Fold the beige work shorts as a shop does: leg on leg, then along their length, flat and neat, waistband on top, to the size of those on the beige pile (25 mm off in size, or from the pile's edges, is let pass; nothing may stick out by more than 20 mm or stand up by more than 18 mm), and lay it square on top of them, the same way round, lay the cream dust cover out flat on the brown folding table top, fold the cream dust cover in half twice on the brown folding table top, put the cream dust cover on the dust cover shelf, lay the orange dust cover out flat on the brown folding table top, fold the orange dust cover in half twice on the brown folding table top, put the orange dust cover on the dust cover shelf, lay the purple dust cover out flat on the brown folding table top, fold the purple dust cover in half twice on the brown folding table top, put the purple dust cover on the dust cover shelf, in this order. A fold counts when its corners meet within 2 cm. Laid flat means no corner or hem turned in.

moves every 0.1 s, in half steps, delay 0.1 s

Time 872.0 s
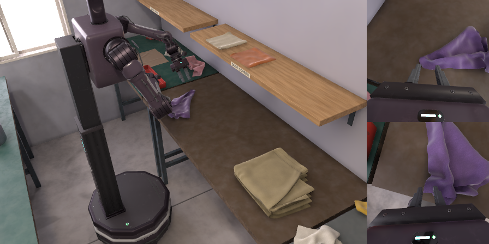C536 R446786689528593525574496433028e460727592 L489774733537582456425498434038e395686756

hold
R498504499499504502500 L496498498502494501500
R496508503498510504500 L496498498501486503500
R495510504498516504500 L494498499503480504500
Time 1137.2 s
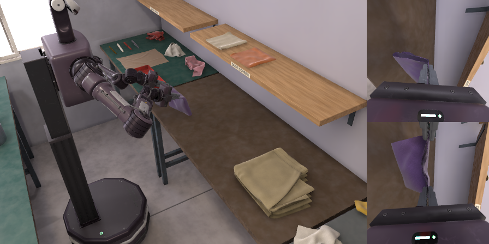C536 R481746648567547558536412531003e443701528 L466746676586547520546412511003e353731720

R521454520 L524454519499500502500
R519456523497500501500 L522454523499500502500
R522458527496500503500 L521456524499500502500
R521458529 L520456526
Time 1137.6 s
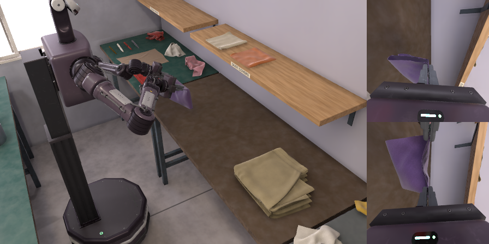C536 R487736653567548557536412532003e447700532 L472736681585549520547413511003e353732718

R520458531e524504537 L519456528499500502500
R518458530499498502500e524504541 L518458530
R518460530e523506543 L517458532
R518460530499500502500 L517458532
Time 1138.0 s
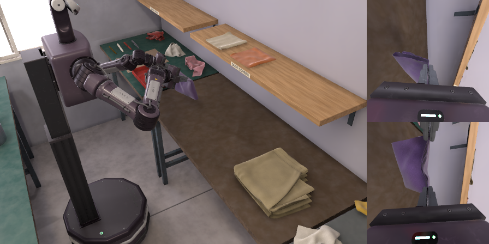C536 R492727660565549557537413532003e452701540 L477727688585550519548413511003e355738709

R518458530 L520460531
R519458528 L520458531500500500500
R519458528 L521458529
R521456529 L522458527
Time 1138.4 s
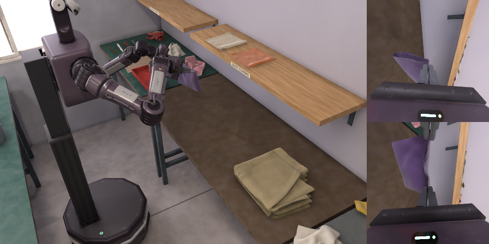C536 R497718666565550557538413533003e456702550 L482718695585550519549413511003e361740700

R521456529 L522456527
R521458529 L520458526
R521456529 L522456527
R521456529 L521458529
